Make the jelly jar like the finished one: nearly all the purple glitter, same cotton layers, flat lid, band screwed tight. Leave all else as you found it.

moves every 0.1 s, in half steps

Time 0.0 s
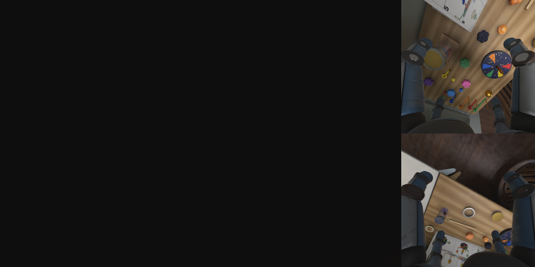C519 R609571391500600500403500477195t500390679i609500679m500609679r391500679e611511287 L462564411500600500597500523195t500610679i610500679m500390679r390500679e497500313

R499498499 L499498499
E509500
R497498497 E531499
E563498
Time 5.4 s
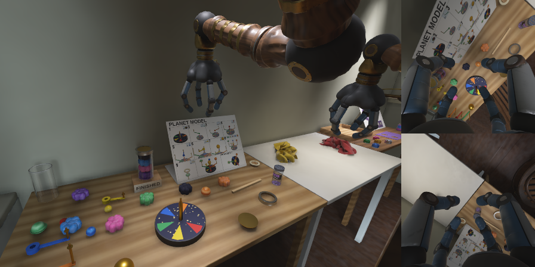C519 R642547417510597523406517472058t500461679i539500679m500539679r461500679e660511304 L506535433502599516595493530087t500554679i554500679m500446679r446500679e549488331

L495498496 B497470507
B497477506
B498486504
B499494501
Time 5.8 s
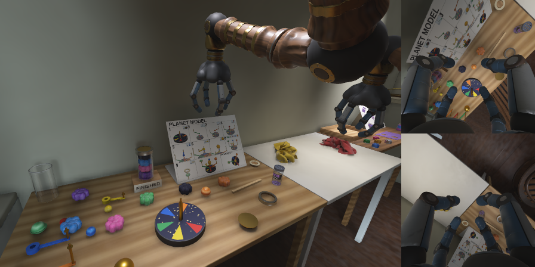C519 R650547421510597524406517470058t500461679i539500679m500539679r461500679e670511308 L513535434502599516595493532087t500554679i554500679m500446679r446500679e559488333

hold
hold
hold
R503500497
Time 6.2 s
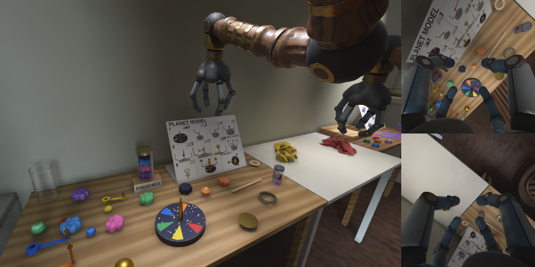C519 R649547420510597524406517470058t500461679i539500679m500539679r461500679e670511308 L512535434502599516595493532087t500554679i554500679m500446679r446500679e559488333

hold
hold
hold
hold
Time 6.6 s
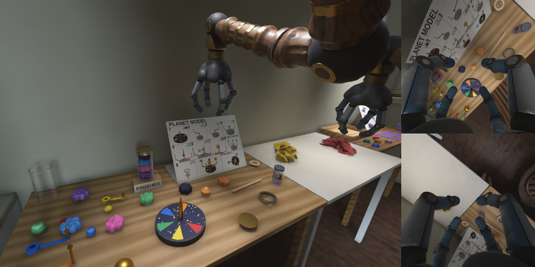C519 R650547420510597524406517470058t500461679i539500679m500539679r461500679e670511308 L513535434502599516595493532087t500554679i554500679m500446679r446500679e559488333

L497498497
R499498497
L500498500
L498496504503502499500
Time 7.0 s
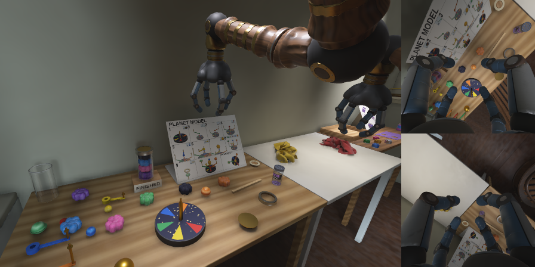C519 R650547420510597524406517470058t500461679i539500679m500539679r461500679e670511308 L513535435502599516595493532087t500554679i554500679m500446679r446500679e559488334

L495494506
L491492509504502500500e490504508
L492492512504504500500e486508507
L491492516505504498500e485506509
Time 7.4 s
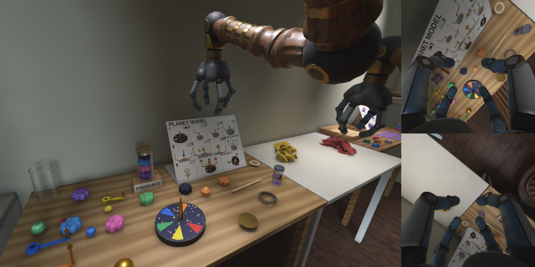C519 R650547420510597524406517470058t500461679i539500679m500539679r461500679e670511308 L512534437503598518595492529087t500554679i554500679m500446679r446500679e557489335

L490490517507504499500e486504511
L487488518509506500500e484506510
L487486523510506498500e481506513
L486486525510506498500e478506514
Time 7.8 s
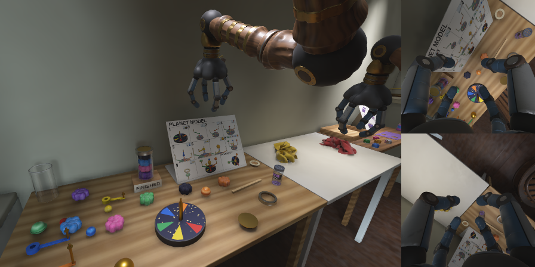C519 R650547420510597524406517470058t500461679i539500679m500539679r461500679e670511308 L510531443505597523596489525087t500554679i554500679m500446679r446500679e553490337

L486486526510508498500e476508513
L485484528512510499500e474510514
L485484528512510497500e472512513
L485482528512510497500e471510515
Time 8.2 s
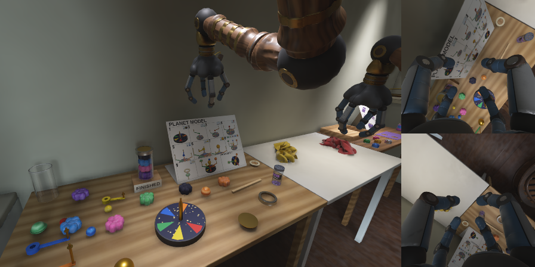C519 R650547420510597524406517470058t500461679i539500679m500539679r461500679e670511308 L507528450507595530598487517087t500554679i554500679m500446679r446500679e548493340

L484482530512510499500e469510514
L482482529513512500500e465512515
L482482529514514498500e463514514
L482482529514514498500e461514513
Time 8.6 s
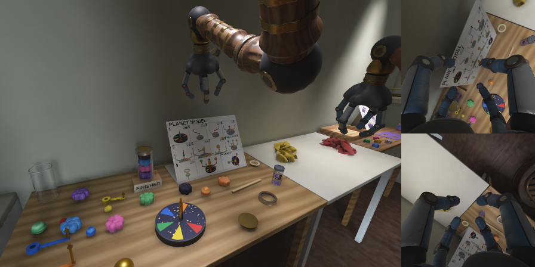C519 R650547420510597524406517470058t500461679i539500679m500539679r461500679e670511308 L504525457510592537599485508087t500554679i554500679m500446679r446500679e540495343

L483484527514514498500e459514512
L484486526514514498500e458516509
L485486524514516498500e456516509
L486488522514518498500e455516508
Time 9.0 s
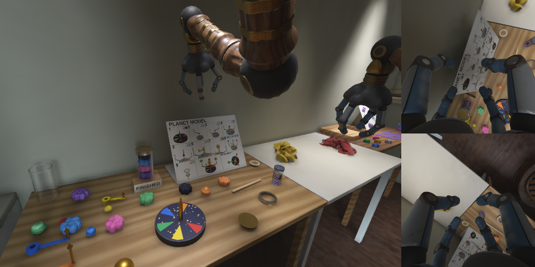C519 R650547420510597524406517470058t500461679i539500679m500539679r461500679e670511308 L501521464517588545599484494087t500554679i554500679m500446679r446500679e531499346

L486490520514518498500e453516507
L487492518514518498500e452518504
L489496515512518497500e450518503
L491498511512520497500e449516501
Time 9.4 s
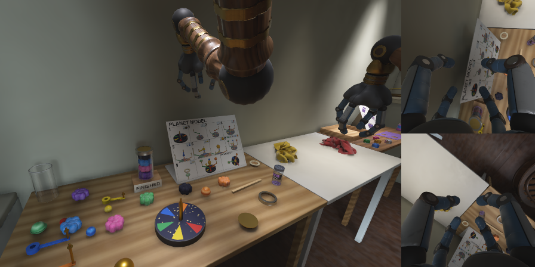C519 R650547420510597524406517470058t500461679i539500679m500539679r461500679e670511308 L499520469524583550597485479087t500554679i554500679m500446679r446500679e520502347

L490500507512520499500e450516499
L492504503512520499500e449518496
L493506501511522496500e450518495
L490506498511522496500e450516495
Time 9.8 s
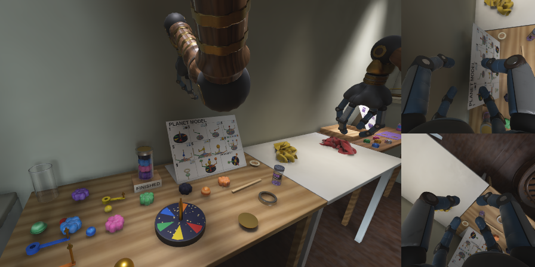C519 R650547420510597524406517470058t500461679i539500679m500539679r461500679e670511308 L498520471533579551592486463087t500554679i554500679m500446679r446500679e509506346

L490506493512522499500e451514493
L489506491510522502500e451512491
L487506490509522504500e452510494
L483504490508522506500e453508496
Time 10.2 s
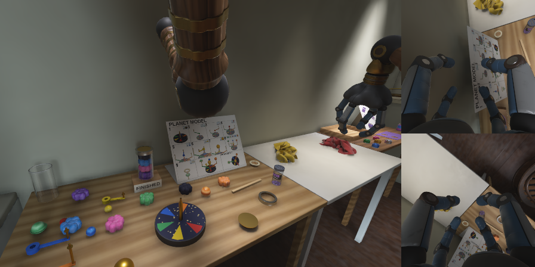C519 R650547420510597524406517470058t500461679i539500679m500539679r461500679e670511308 L496522470539577551585491449087t500554679i554500679m500446679r446500679e498510343

L477500487508522510500e455506497
L473496487510522518500e457502498
L470492488510522522500e456500500
L466492489509522524500e455498501
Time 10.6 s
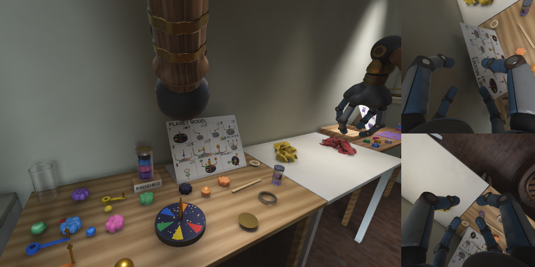C519 R650547420510597524406517470058t500461679i539500679m500539679r461500679e670511308 L490522468538578549574506433087t500554679i554500679m500446679r446500679e489511342

L461492489508522526500e457496502
L459490488507522528500e457496502
L457490484505520528500e456496500
L454494481503518528500e457496498
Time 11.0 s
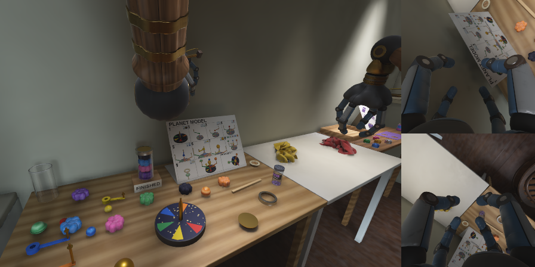C519 R650547420510597524406517470058t500461679i539500679m500539679r461500679e670511308 L481521466529583548559524423087t500554679i554500679m500446679r446500679e479511341

L452494480503516523500e456496495
L450494479502514521500e457496493
L448496478501512518500e456496491
L447496476500508515500e455498488
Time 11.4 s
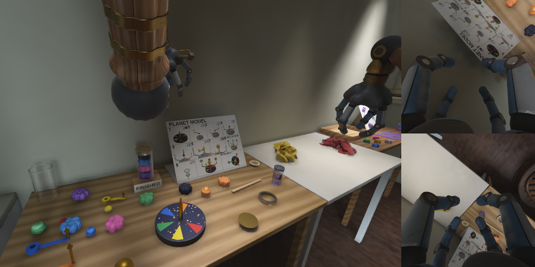C519 R650547420510597524406517470058t500461679i539500679m500539679r461500679e670511308 L470520462519586546545534417087t500554679i554500679m500446679r446500679e469511339

L444496472500504513500e457500484
L445494470499502511500e457500483
L446496469498500508500e460498482
L447498467499498506500e461500480
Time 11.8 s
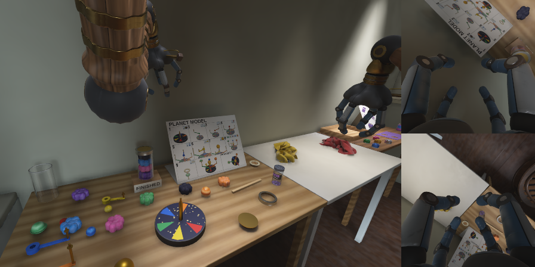C519 R650547420510597524406517470058t500461679i539500679m500539679r461500679e670511308 L458519456512588546540538417087t500554679i554500679m500446679r446500679e460511334

L448500465497498505500e460500477
L449500463497498505500e462500478
L449500463497496505500e465500475
L451504462497494503500e466500473
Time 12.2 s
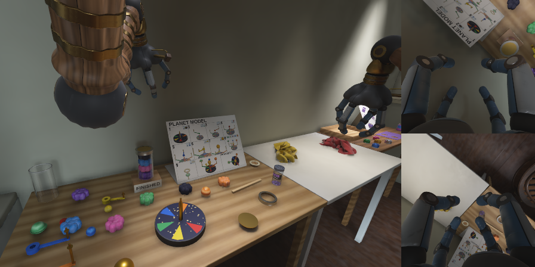C519 R650547420510597524406517470058t500461679i539500679m500539679r461500679e670511308 L448520449508589545540539417087t500554679i554500679m500446679r446500679e452512328

L450506460497494503500e466500473
L451508458496494505500e469500471
L451508458496492505500e471500471
L451510458496490505500e471500471
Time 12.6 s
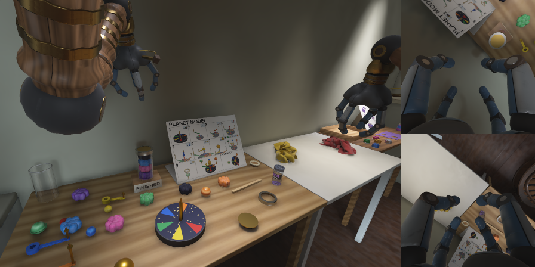C519 R650547420510597524406517470058t500461679i539500679m500539679r461500679e670511308 L436522440502590543543538418087t500554679i554500679m500446679r446500679e446513321

L454512457495490502500e474502470
L456510456495488502500e477500469
L456512456495488502500e478502470
L458512457497488503500e481502469
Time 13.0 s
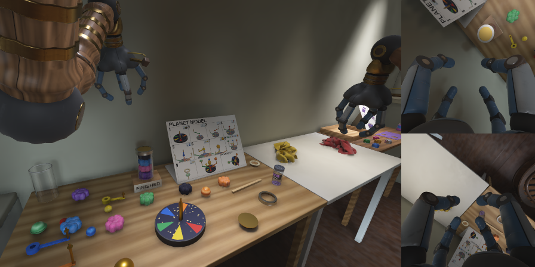C519 R650547420510597524406517470058t500461679i539500679m500539679r461500679e670511308 L427524431497591540549537421087t500554679i554500679m500446679r446500679e441514313

L461512456497488503500e481502469
L463512456495490502500e482500472
L466512458495490502500e484500473
L469512457495488502500e487500472
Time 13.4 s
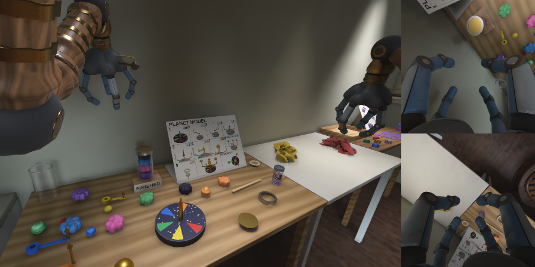C519 R650547420510597524406517470058t500461679i539500679m500539679r461500679e670511308 L418527422492592537555535424087t500554679i554500679m500446679r446500679e438514306

L473512459496490500500e488502473
L475512460496490500500e490502473
L476510461496490500500e490502473
L477510463497490501500e491500476
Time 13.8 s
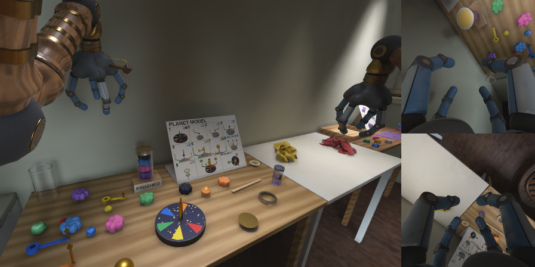C519 R650547420510597524406517470058t500461679i539500679m500539679r461500679e670511308 L411530412488593533561534428087t500554679i554500679m500446679r446500679e436515299

L479510464497492501500e491500476
L481510465496492500500e492500479
L483508466496492500500e494500480
L486508469497492501500e494500480
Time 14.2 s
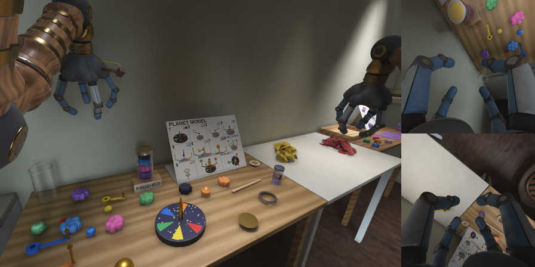C519 R650547420510597524406517470058t500461679i539500679m500539679r461500679e670511308 L407533405485594530565532432087t500554679i554500679m500446679r446500679e435516293

L487508470497492501500e496500480
L487508470497494501500e495500482
L488506473497494501500e496500485
L489506475498494499500e497500488
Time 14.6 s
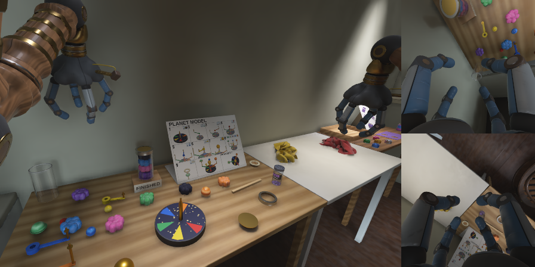C519 R650547420510597524406517470058t500461679i539500679m500539679r461500679e670511308 L405535399483594528568532434087t500554679i554500679m500446679r446500679e435517289

L491506476498494499500e497500488
L495506478498496499500e497500488
L494504480498496499500e496498489
L495504482498496499500e497498492
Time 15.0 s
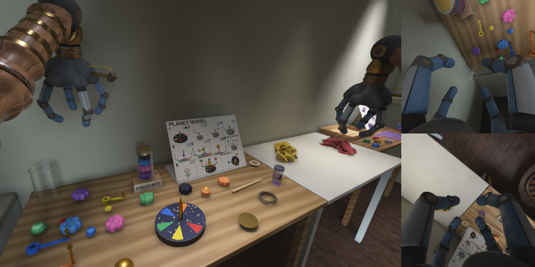C519 R650547420510597524406517470058t500461679i539500679m500539679r461500679e670511308 L403536394482595526571531437087t500554679i554500679m500446679r446500679e435517285

L496504485497496501500e499500493
L495502487e498500495
L497500488500498500500e498500495
L499500488e498500495
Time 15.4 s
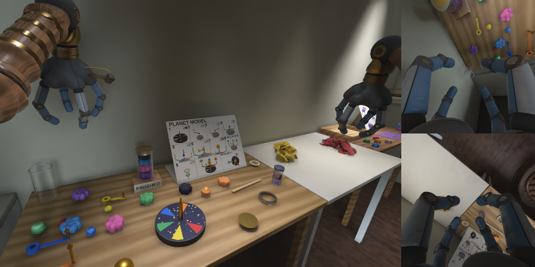C519 R650547420510597524406517470058t500461679i539500679m500539679r461500679e670511308 L402537392481595525572531438087t500554679i554500679m500446679r446500679e435517283

L500502491500498500500
hold
L499500497
L499498497
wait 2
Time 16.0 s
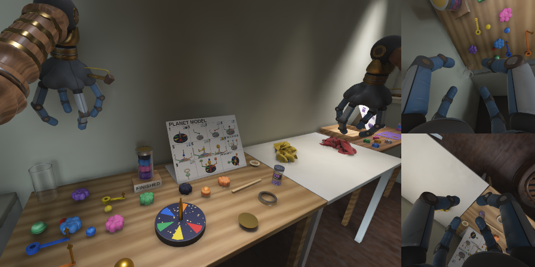C519 R650547420510597524406517470058t500461679i539500679m500539679r461500679e670511308 L401537391481595525573531439087t500554679i554500679m500446679r446500679e435518283

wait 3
L502500496
hold
hold
L496502498
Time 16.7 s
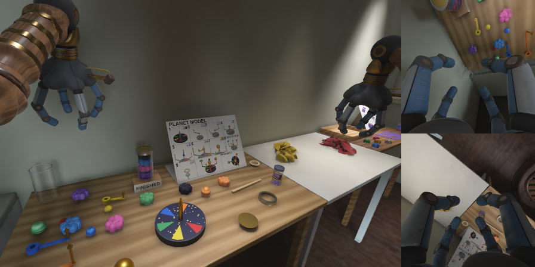C519 R650547420510597524406517470058t500461679i539500679m500539679r461500679e670511308 L402538391481595525573531439087t500554679i554500679m500446679r446500679e436518282

L480516504499498502500
L459532508
L437552513500498504500
L420566516500498509500e479488502
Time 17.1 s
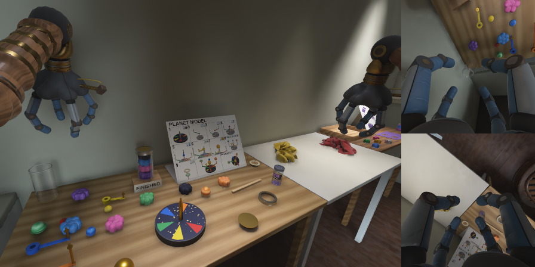C519 R650547420510597524406517470058t500461679i539500679m500539679r461500679e670511308 L393545393479595524573531440087t500554679i554500679m500446679r446500679e434517283

L412572519499498511500e474484504
L412574519500498509500e477482511
L412574519500498509500e477482516
L412574519502498510500e475482521
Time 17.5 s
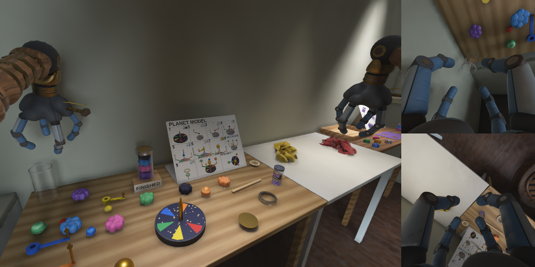C519 R650547420510597524406517470058t500461679i539500679m500539679r461500679e670511308 L371564398472594521572535440087t500554679i554500679m500446679r446500679e428513286

L414572520502498510500e475480526
L419566518502498510500e475478530
L437548513502500510500
L459532508501500507500
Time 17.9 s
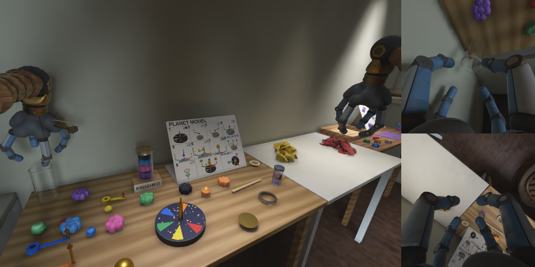C519 R650547420510597524406517470058t500461679i539500679m500539679r461500679e670511308 L355577402466592521571539441087t500554679i554500679m500446679r446500679e422508292

L479514502
hold
hold
hold
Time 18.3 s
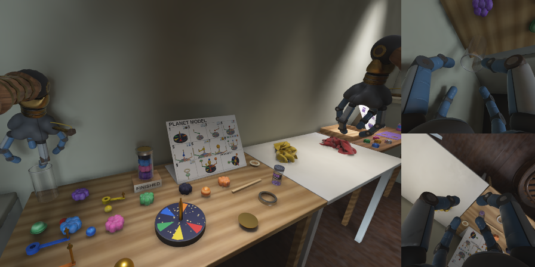C519 R650547420510597524406517470058t500461679i539500679m500539679r461500679e670511308 L353578402465591521570540441087t500554679i554500679m500446679r446500679e422507293

hold
hold
L502500501
hold
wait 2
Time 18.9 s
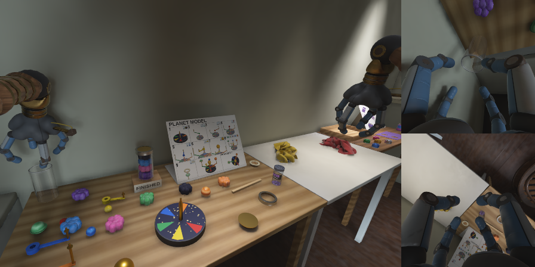C519 R650547420510597524406517470058t500461679i539500679m500539679r461500679e670511308 L353578403465591521570540441087t500554679i554500679m500446679r446500679e422507293

L498526499
L495554502
L497562501
L500558500
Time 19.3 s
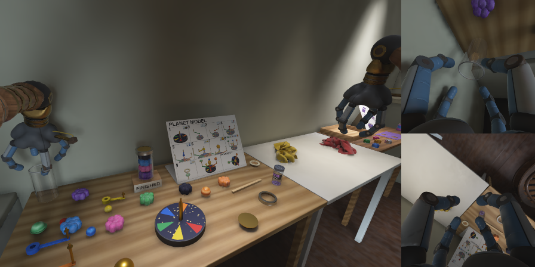C519 R650547420510597524406517470058t500461679i539500679m500539679r461500679e670511308 L352588403466591521570540441087t500554679i554500679m500446679r446500679e423507296

L502554496
L502544496e501498512
L502524496
hold
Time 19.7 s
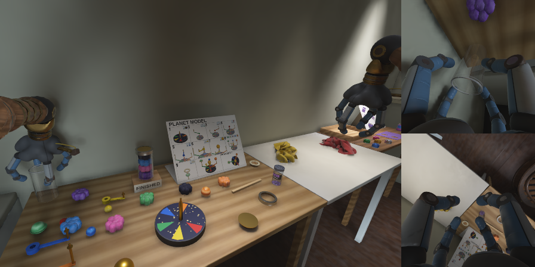C519 R650547420510597524406517470058t500461679i539500679m500539679r461500679e670511308 L352598403465591521570540441087t500554679i554500679m500446679r446500679e424508299

hold
Lt500497500i497500500m500503500r503500500
Lt500495500i494500500m500506500r506500500
Lt500495500
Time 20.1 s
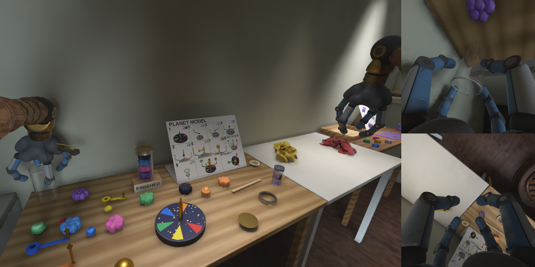C519 R650547420510597524406517470058t500461679i539500679m500539679r461500679e670511308 L352598403465591521570540441080t500550679i550500679m500450679r450500679e424508298

Lt500495500i494500500m500506500r506500500
Lt500495500i494500500m500506500r506500500
Lt500501500i494500500m500506500r506500500
Lt500501500i494500500m500501500r506500500
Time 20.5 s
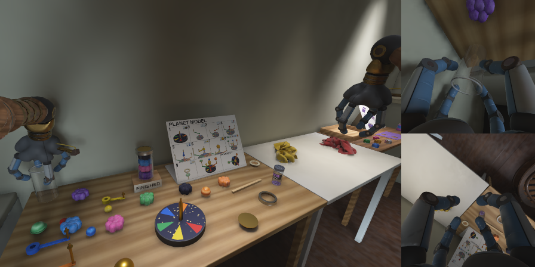C519 R650547420510597524406517470058t500461679i539500679m500539679r461500679e670511308 L352598403465591521570540441074t500548679i544500679m500454680r455500679e424508298

Li494500499m500500499r501500499
Lt500498500i498500500m500504499r503500499
Lt500490497i487500495m500516495r515500495
Lt500482493i476500489m500528489r527500489
Lt500476490i468500484m499535484r535500484
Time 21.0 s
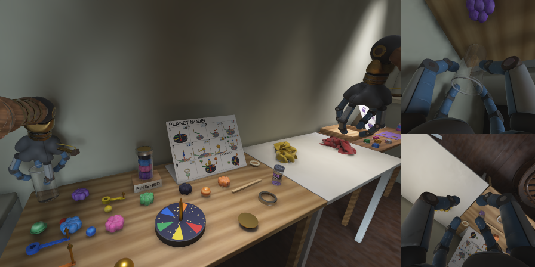C519 R650547420510597524406517470058t500461679i539500679m500539679r461500679e670511308 L352598403466591521570540441070t500547679i540500678m501457679r457500679e424508298

Lm499533485
hold
hold
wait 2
L501496498
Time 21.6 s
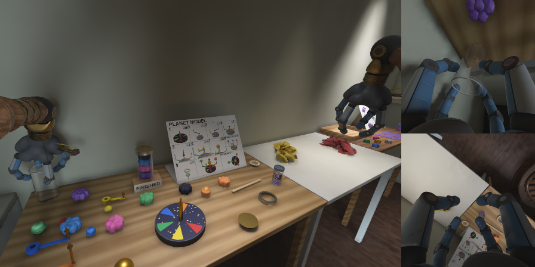C519 R650547420510597524406517470058t500461679i539500679m500539679r461500679e670511308 L352598403466592521570540441070t500547678i540500678m501457678r457500679e424507299

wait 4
Lm498531486
hold
hold
L501468498
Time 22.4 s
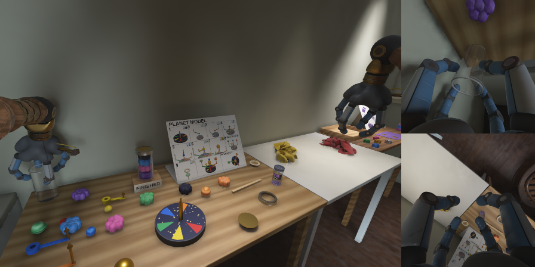C519 R650547420510597524406517470058t500461679i539500679m500539679r461500679e670511308 L352597403466591521570540441069t500547678i540500678m500457678r457501679e424508298

L505440498500502500500
L530432496500514500500
L564436494500530500500e511516452
L595448495500546500500e521524444
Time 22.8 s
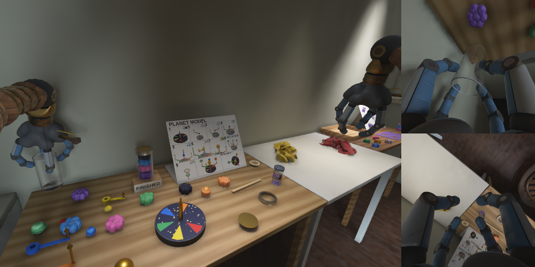C519 R650547420510597524406517470058t500461679i539500679m500539679r461500679e670511308 L362583403469591527560541431069t500547678i540500678m500457678r457501679e425510290

L614464495500556500500e530528445
L623474495498560499500e531524451
L625476496498560499500e525518459
L626480499499558497500i470501486m498531487e520514465
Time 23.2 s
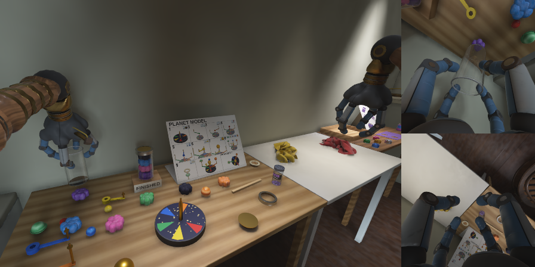C519 R650547420510597524406517470058t500461679i539500679m500539679r461500679e670511308 L389577403483591537524540412069t500547678i540500678m500457678r457501679e433516278

L624484498499554497500e515508472
L624486498499552497500e510504478
L626490498499550497500e507502485
L627494501499548497500e502502492
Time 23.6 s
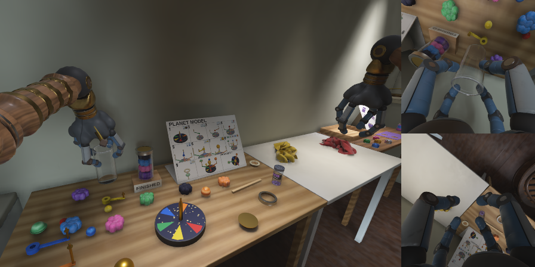C519 R650547420510597524406517470058t500461679i539500679m500539679r461500679e670511308 L417575403498591541489540409069t500547678i540500678m500457678r457501679e436518272

L626496503499546497500e498500499
L626498503498542499500
L627498501498540499500
L628498504499538497500
